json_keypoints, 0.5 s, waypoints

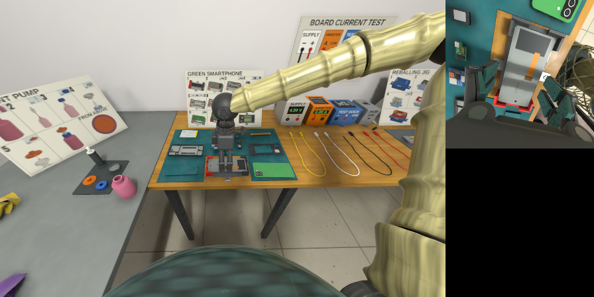R 547 -37 870, -3 0 -100, -100 4 3, 87. Head -3 43. Camera 133 -6 1320, 73 -4 -68, -5 -100 0
{"arm": {"points": [549.7, -36.6, 990.4, 599.9, -38.8, 869.1, 493.4, -35.0, 871.8]}, "head": [-0.052, 0.750]}

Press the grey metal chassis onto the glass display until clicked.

{"arm": {"points": [647.5, 131.4, 993.8, 700.1, 128.2, 873.6, 593.7, 134.8, 874.1]}}
